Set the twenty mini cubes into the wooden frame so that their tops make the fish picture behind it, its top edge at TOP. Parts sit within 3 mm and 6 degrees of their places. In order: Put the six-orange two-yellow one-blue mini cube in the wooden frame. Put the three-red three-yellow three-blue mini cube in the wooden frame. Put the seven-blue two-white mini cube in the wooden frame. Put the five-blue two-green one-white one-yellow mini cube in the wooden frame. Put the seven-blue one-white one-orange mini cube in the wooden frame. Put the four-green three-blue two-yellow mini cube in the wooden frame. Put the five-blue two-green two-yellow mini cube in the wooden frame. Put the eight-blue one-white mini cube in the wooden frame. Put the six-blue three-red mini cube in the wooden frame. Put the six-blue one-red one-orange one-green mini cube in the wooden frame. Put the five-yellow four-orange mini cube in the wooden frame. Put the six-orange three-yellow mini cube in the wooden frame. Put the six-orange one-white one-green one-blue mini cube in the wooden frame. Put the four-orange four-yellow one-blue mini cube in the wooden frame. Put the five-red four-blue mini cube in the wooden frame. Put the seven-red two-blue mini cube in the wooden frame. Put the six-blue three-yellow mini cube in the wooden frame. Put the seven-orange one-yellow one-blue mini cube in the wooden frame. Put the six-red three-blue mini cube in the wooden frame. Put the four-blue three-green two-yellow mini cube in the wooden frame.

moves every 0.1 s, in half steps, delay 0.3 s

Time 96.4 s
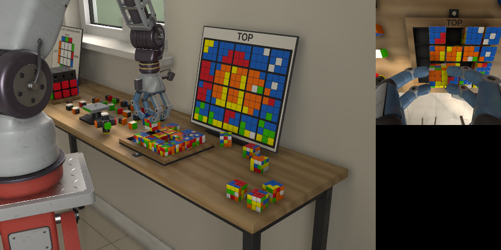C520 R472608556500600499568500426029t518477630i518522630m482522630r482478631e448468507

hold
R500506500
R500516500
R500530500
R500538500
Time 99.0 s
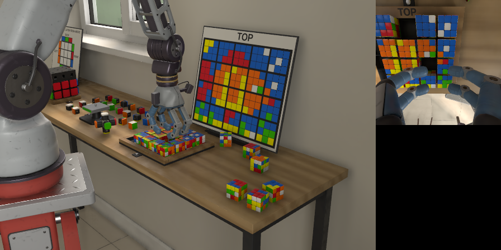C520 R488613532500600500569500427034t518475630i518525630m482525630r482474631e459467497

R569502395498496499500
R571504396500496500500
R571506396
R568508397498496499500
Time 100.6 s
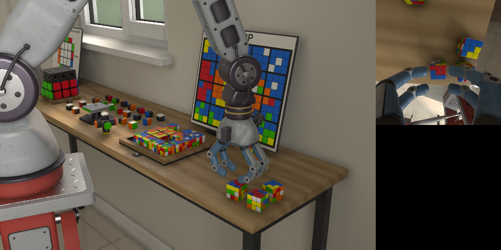C520 R528615472499600500574500433034t518475630i518525630m482525630r482474631e485469462

R500518500t500503500i500498500m500499500r500502500
R500510500t500506500i500495500m500495500r500505500
Rr500505500
Rt500499500i500499500m500499500r500501500
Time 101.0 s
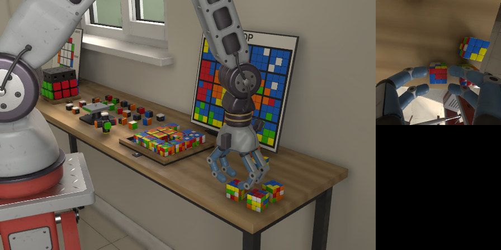C520 R528620472499600500574500433034t518475630i518525630m482525630r482474631e488472463

R500500500t500501499i500496498m500498499r500503498
R500490500t500503498i500493497m500494497r500506497
R500478500t500504498i500492496m500493496r500508496
R500462500
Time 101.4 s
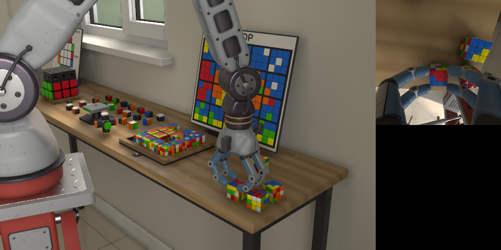C520 R528621472499600500574500433029t518478631i518523631m482522631r482478631e489472463

R498452504500496500500m500493497
R492454518500482500500
R485464539500464500500
R477476562500440500500
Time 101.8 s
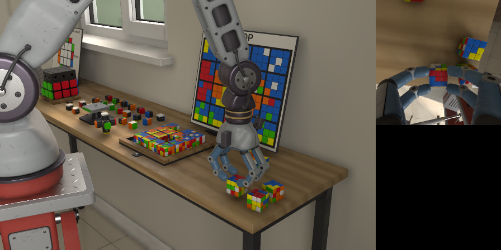C520 R528618472499600500574500433029t518478630i518522630m482522630r482478631e486470462

R468486580500422500500
R465492592500412500500
R463494597500406500500
R462496599499404502500
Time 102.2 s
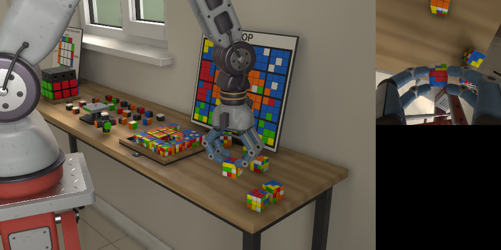C520 R526609478500600500585500448029t518478630i518522630m482522630r482478631e478464465

R462496599499404502500
R463498597502404501500
R461500597502404501500
R460500598502404501500
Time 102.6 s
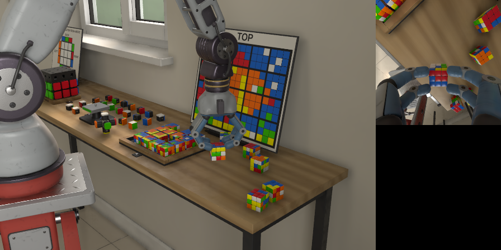C520 R518607498500600499599500512029t518478630i518522630m482522630r482478631e473464476

R462500599502406501500
R463502597500406500500
R463504597500404500500
R460504598502404501500
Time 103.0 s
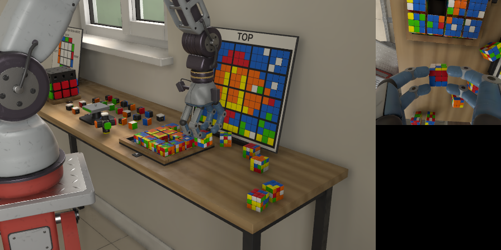C520 R509607522500600499560501580029t518478630i518522630m482522630r482478631e468466488

R461506597502406501500
R466506590500412500500
R469506578500422500500
R476504559502440501500
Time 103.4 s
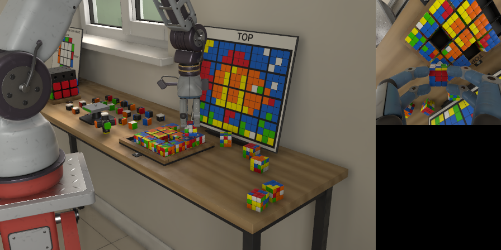C520 R501607543500600499493501600029t518478630i518522630m482522630r482478631e463470499

R484502541502460501500
R493500521500480500500
hold
hold
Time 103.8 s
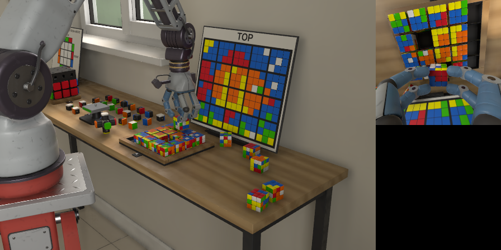C520 R494609559500600499440501580029t518478630i518522630m482522630r482478631e459474508

R501508498502500501500
R501516498502498501500
R500530500
R500538500
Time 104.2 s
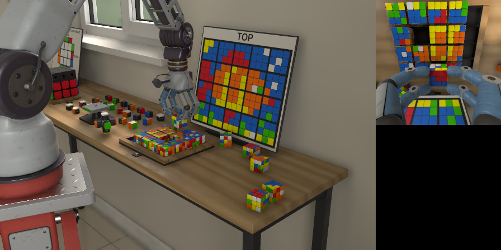C520 R493609562500600499433501574029t518478630i518522630m482522630r482478631e458475509

R500536500
R500528500i500494498m500495498r500506497
R500518500t500501499i500498499m500498499r500502499
R500510500t500499500i500501500m500501500r500499500
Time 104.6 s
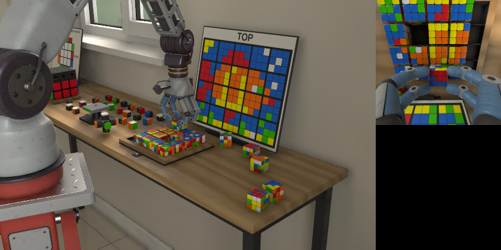C520 R493614562500600500432500574029t518478630i518522630m482522630r482478631e460478512

hold
Rt500498500i500502500m500502500r500499500
Rr500498500
Rt500498500i500502500m500502500r500498500
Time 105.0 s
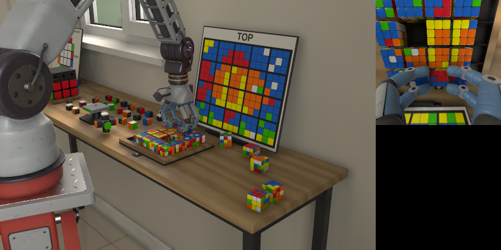C520 R493619562500600500433500574029t518477630i518522630m482522630r482477631e461481513

hold
R500490500
R503482497
R519476487r500499500
R541476472498498499500
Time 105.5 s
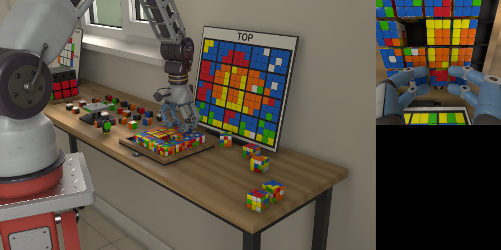C520 R493619562500600500433500574034t518475630i518525630m482524630r482476630e461481513

R568480456
R589488443500496500500
R600494433
R604498430500496500500
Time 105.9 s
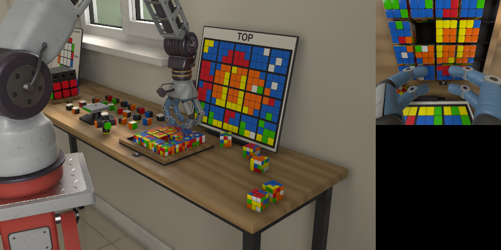C520 R497614559500600500432500573035t518474630i518525630m482525630r482475630e462478510

R607504432500496500500
R605506431498496499500
R599510437498496499500
R587512443498496499500
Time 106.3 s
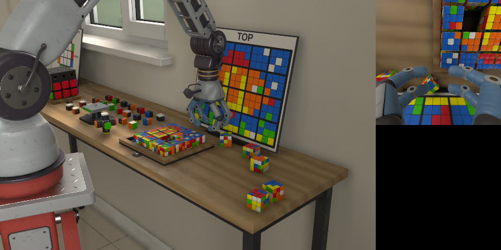C520 R518612546500600500430500572035t518474630i518525630m482525630r482475630e473479501

R565512457
R544508471501498498500
R522504486
hold
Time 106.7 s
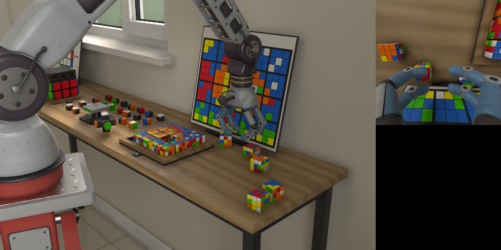C520 R539615532499600500428500570035t518474630i518525630m482525630r482475630e485484494

hold
hold
R498516499
R496530498
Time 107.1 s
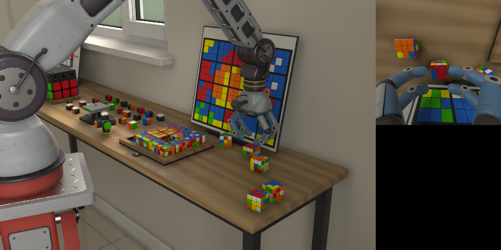C520 R545616528500600500427500569035t518474630i518525630m482525630r482475630e489486492

R497528501
R500516500t500502500i500499500m500499500r500502500
R500510500t500505500i500495500m500496500r500505500
hold
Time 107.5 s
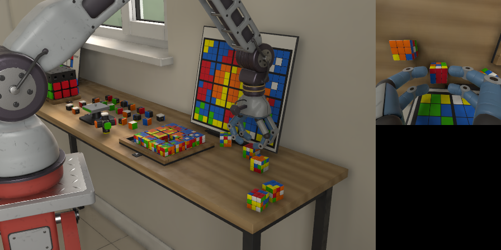C520 R544619528500600500427500569035t518474630i518525630m482525630r482475630e490487493

Rt500503500i500496500m500496500r500504500
Rt500499499i500498499m500499499r500501499
R500490500t500502499i500495498m500496498r500505498
R500478500t500504497i500492496m500493496r500508496
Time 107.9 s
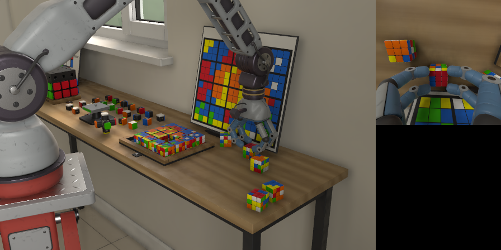C520 R544621528500600500427500569029t518478631i518523631m482522631r482478631e490489493

R500460500
R497452503
R482454512500502500500m500493497
R461466524t500504498
R434476539500502500500
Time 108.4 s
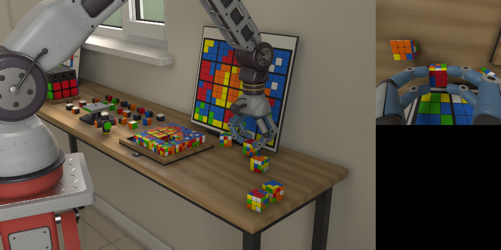C520 R544617528500600500428500569029t518477630i518522630m482522630r482478631e489486492

R416482550
R405488556499502502500
R401494559499504502500
R397498559
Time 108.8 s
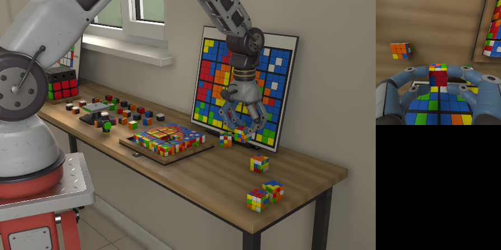C520 R536609533500600500428500570029t518477630i518522630m482522630r482478631e482479493

R396498561500502500500
R398500562500504500500
R398502562
R399502560501502503500
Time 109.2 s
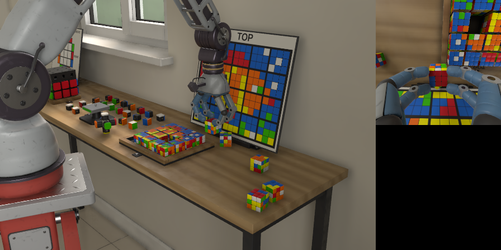C520 R515607545500600499430500571029t518477630i518522630m482522630r482478631e470475499

R399504558501502503500
R407506555502502501500
R417506548500502500500
R437506538500502500500
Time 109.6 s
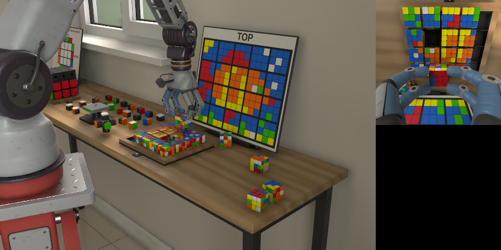C520 R496607557500600499431501573029t518477630i518522630m482522630r482478631e458473507

R457504527
R479502513
hold
hold
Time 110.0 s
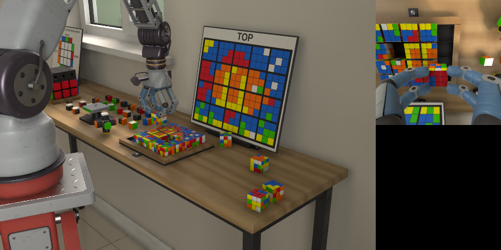C520 R476608568501600499433501574029t518477630i518522630m482522630r482478631e449474513

hold
R500506500502502501500
R500516500
R500530500499502502500
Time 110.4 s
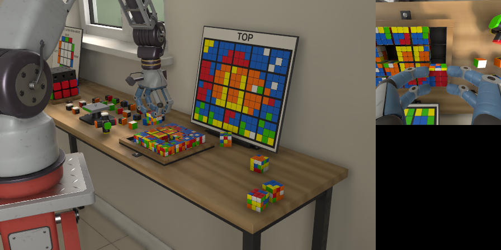C520 R473609570500600499433501574029t518477630i518522630m482522630r482478631e447474514

R500538500
R500536500
R500528500501500498500t500503499i500494498m500494498r500507497
R500518500t500501499i500498499m500498499r500502499
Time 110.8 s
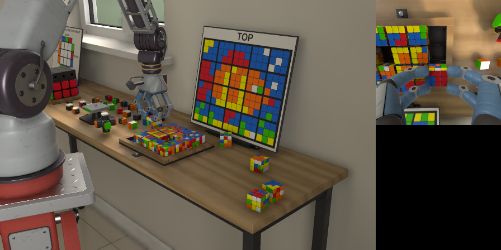C520 R473612570500600500434500575029t518477630i518522630m482522630r482478631e448476515

R500510500t500499500i500501500m500501500r500499500
hold
Rt500499500i500502500m500502500
Rt500498500r500498500
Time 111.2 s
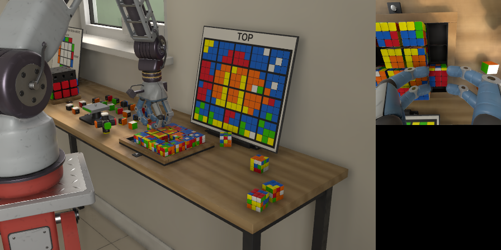C520 R473618570500600500434500575029t518477630i518522630m482522630r482478631e449479518

Ri500502500m500502500r500498500
R500498500r500498500
R500490500
R502482496
R513478482
R530478463
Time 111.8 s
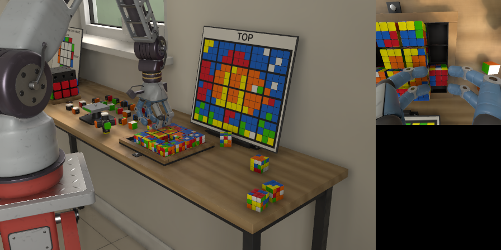C520 R473619570500600500434500575034t518475630i518525630m482525630r482476630e450480519

R549484439500502500500
R561492422500504500500
R568494408
R572494403498504499500
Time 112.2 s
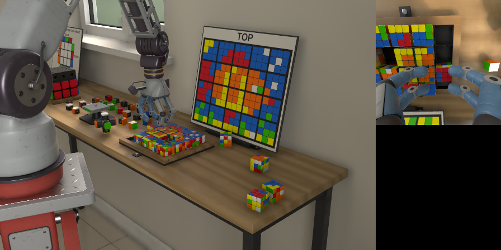C520 R476614566500600500434500575034t518475630i518525630m482525630r482475630e451476515

R575496402
R575498402500504500500
R575498402500504500500
R575500402
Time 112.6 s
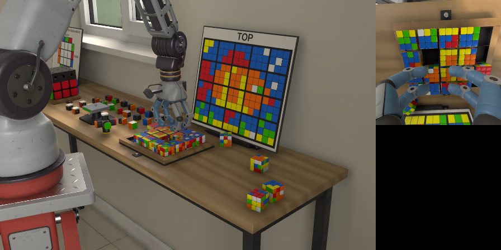C520 R490613547500600500436500577034t518475630i518525630m482525630r482475630e459471504

R574500404498502499500
R573500401498504499500
R575502402498504499500
R575502402498504499500
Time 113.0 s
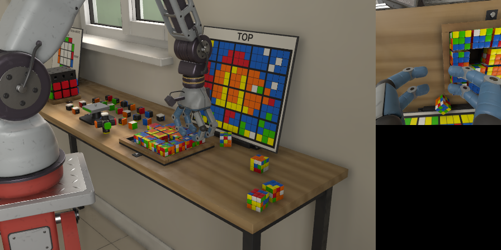C520 R506613527499600500438499578034t518475630i518525630m482525630r482475630e469469492

R574504404
R573506401498504499500
R575506402
R574506404498504499500
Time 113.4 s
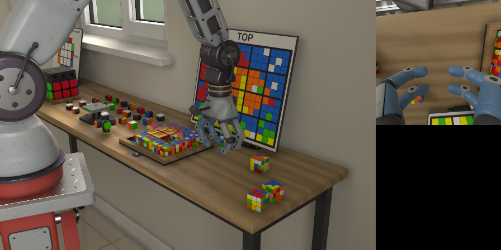C520 R522613506499600500440499580034t518475630i518525630m482525630r482475630e479470480

R568508412
R558508421
R544504441501502498500
R531504459
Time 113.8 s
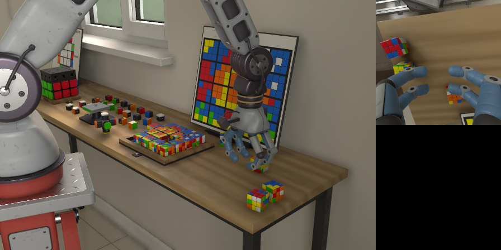C520 R538614485499600500442500581034t518475630i518525630m482525630r482475630e488473468

R515502481
R505500494
R500500500498500499500
hold
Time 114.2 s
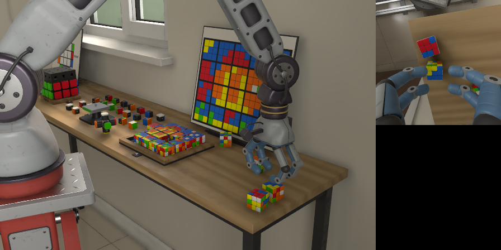C520 R548615472499600501443499582034t518475630i518525630m482525630r482475630e493476460

hold
R500514500
R500528500
R500528500
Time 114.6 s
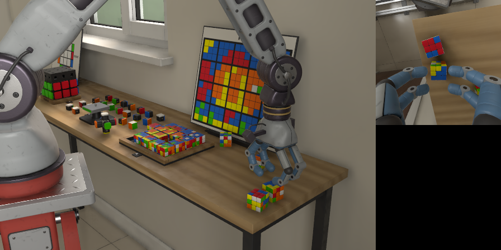C520 R549615471500600500443500582034t518475630i518525630m482525630r482475630e493476460

R500518500t500503500i500499500m500499500r500502500
R500510500t500506500i500495500m500496500r500505500
hold
Ri500496500m500496500
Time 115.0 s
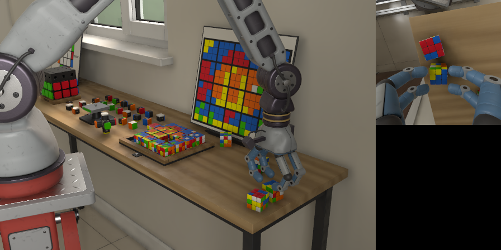C520 R549620471499600500443500582034t518475630i518525630m482525630r482475630e496479461

R500500500t500500499i500497498m500498499r500502499
R500490500t500502498i500494497m500495498r500505497
R500478500t500504498i500491496m500492497r500508496
R500462500t500504498m500493497
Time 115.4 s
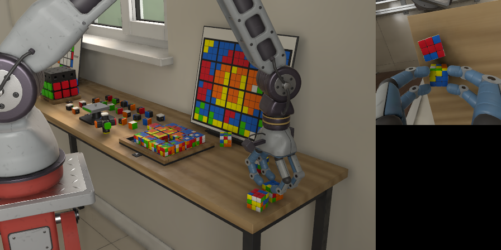C520 R549621471500600500443500582029t518478631i518523631m482523631r482478631e496480461

R498452504500504500500
R487454520500516500500i500492496
R475464541500532500500
R459478567500554500500
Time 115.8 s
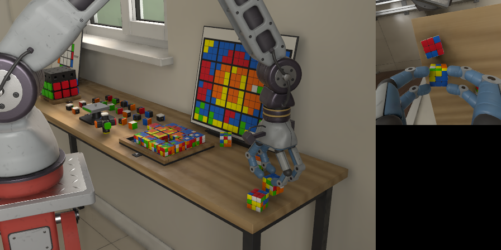C520 R549615471500600500443500582029t518478630i518523631m482522630r482478631e494477460

R446486586500570500500
R437492597502578501500
R434494602502584501500
R434496604502586501500
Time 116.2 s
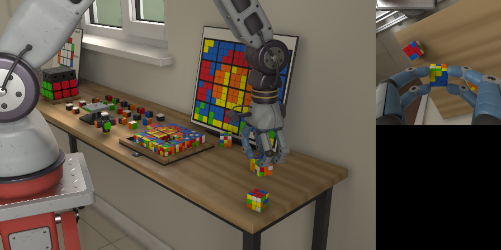C520 R544609479500600499464501593029t518478630i518523630m482522630r482478631e487471464

R434496604502586501500
R434498604502586501500
R433498606502586501500
R432500603502586501500
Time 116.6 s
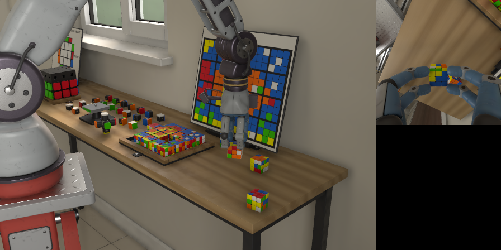C520 R528607503500600499531501595029t518478630i518523630m482522630r482478631e479468476

R434500604502586501500
R434500604502586501500
R434502604502586501500
R434502604502584501500
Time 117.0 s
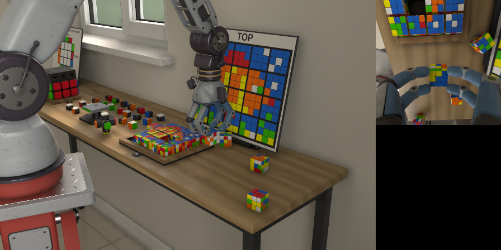C520 R515607522500600499576500564029t518478630i518523630m482522630r482478631e471468488

R434504604502584501500
R434504604502586501500
R434504602502586501500
R438504595502580501500
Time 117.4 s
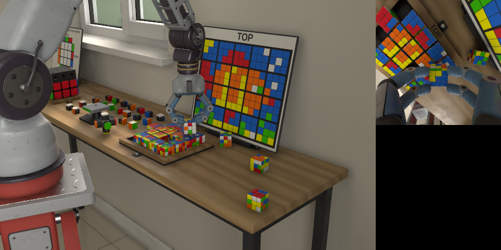C520 R501607545500600499600500507029t518478630i518523630m482522630r482478631e463470500

R444506585502570501500
R459504563502552501500
R472502542500536500500
R486502522500520500500
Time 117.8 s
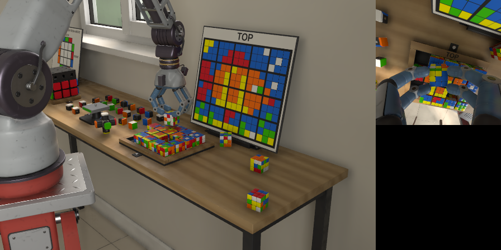C520 R485608569500600499582499443029t518478630i518523630m482522630r482478631e455475511

R497502507502506501500
hold
hold
R499506502
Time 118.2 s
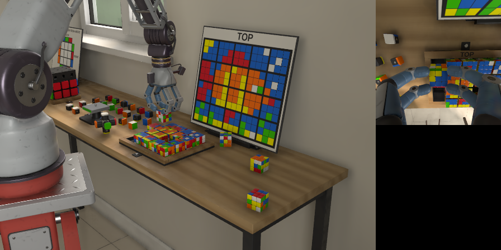C520 R480609576500600499567499425029t518478630i518523630m482522630r482478631e451479517

R501516503
R501530503
R500538500
R498536499
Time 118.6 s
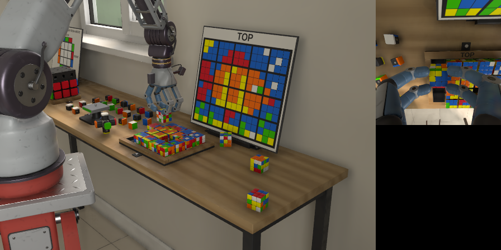C520 R480609576500600500567500426029t518478630i518523630m482522630r482478631e451479517

R500528500t500503498i500494497m500494497r500506497
R500518500t500501499i500498499m500498499r500502499
R500510500t500499500i500501500m500501500r500499500
hold
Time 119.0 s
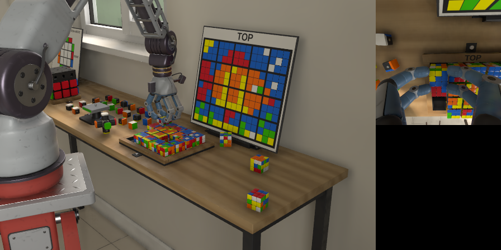C520 R480617577500600500567500426029t518478630i518523630m482522630r482478631e453483520

Rt500499500i500502500m500502500r500499500
Rt500498500i500502500m500502500r500498500
Rt500498500i500502500m500502500r500497500
R500498500r500498500
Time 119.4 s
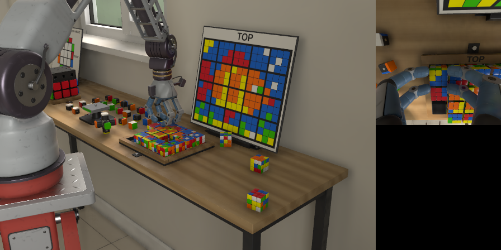C520 R480619577500600500567500426031t519477630i518524630m482523630r482477631e453484521

R500490500
R503482497
R516478483
R533478466500498500500
R552484447
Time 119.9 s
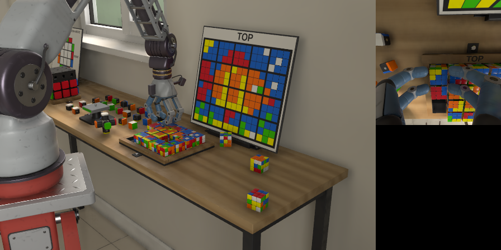C520 R480618577500600500567500426034t519475630i518525630m482525630r482475631e453484521

R567490429498498499500
R578494419498498499500
R580494415500496500500
R582496414
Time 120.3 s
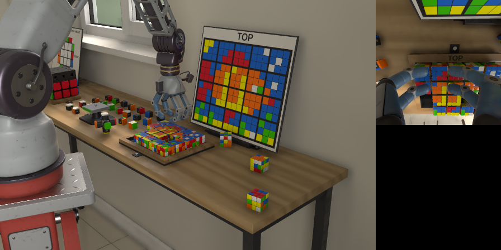C520 R487614570500600500568500426034t519475630i518525630m482525630r482475631e456480515

R582498414500498500500
R582500414498496499500
R582500414
R582502414498498499500
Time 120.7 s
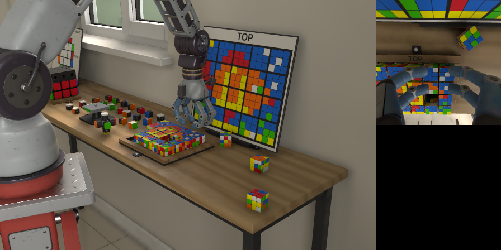C520 R506613550500600500569500428034t519475630i518525630m482525630r482475631e466477506

R582504414500498500500
R582508414500496500500
R582508414
R575508420498498499500
